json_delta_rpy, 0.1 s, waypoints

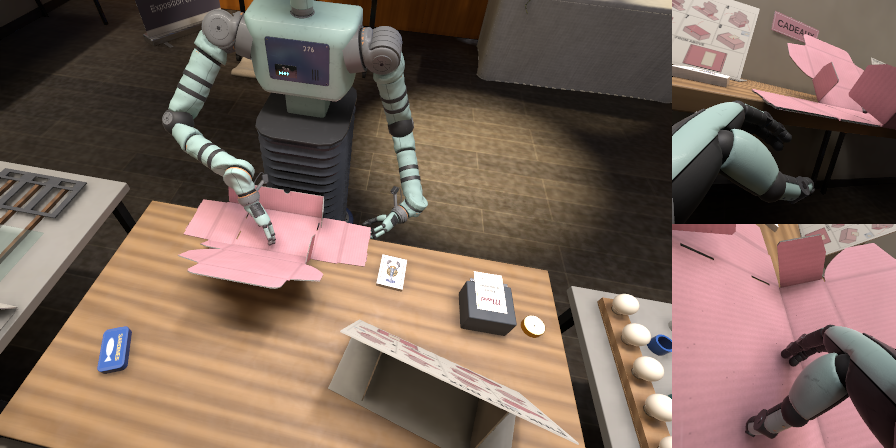R 442 -29 794, 0 0 -100, 71 71 1, 71, tips 12 -2 105, 17 82 106, 4 81 104. L 314 278 739, 20 -90 -38, -95 -9 -30, 43, tips 13 -11 104, 18 -67 105, 3 -67 105. Base. Camera 1068 286 1689, -62 -9 -78, -19 98 4

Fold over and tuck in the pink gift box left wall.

{"right": {"position": {"x": -0.5, "y": -1.1, "z": -6.3}, "rotation": {"roll": 0.3, "pitch": 0.1, "yaw": 0.6}, "grip": 0.89, "thumb": {"thumb_x": 0.0, "thumb_y": -1.1, "thumb_z": -0.1}, "index": {"index_x": 0.0, "index_y": -0.3, "index_z": 0.1}, "middle": {"middle_x": 0.2, "middle_y": 0.7, "middle_z": 1.1}}, "left": {"position": {"x": 21.9, "y": 0.4, "z": 4.3}, "rotation": {"roll": 0.2, "pitch": 0.1, "yaw": 0.1}, "thumb": {"thumb_x": 0.1, "thumb_y": -0.2, "thumb_z": 0.1}, "index": {"index_x": 0.0, "index_y": -0.5, "index_z": 0.1}, "middle": {"middle_x": 0.0, "middle_y": 0.1, "middle_z": 0.2}}, "base": {"forward": -0.1, "left": 0.4, "turn_left": 0.0}}
